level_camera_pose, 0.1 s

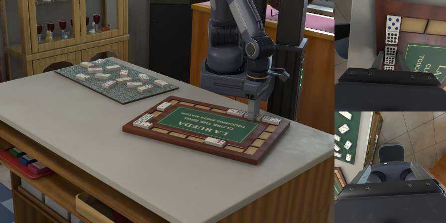R 65 397 2301, 0 100 0, 35 0 94, 110. L 299 681 1652, 0 100 0, -48 0 -88, 36. Base. Camera 713, 1 38 92, 100 -3 0
R516599825500600500535500594110 L575670663500600500452500412036 B500500500

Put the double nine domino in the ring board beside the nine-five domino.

L575670663500600500453500412037
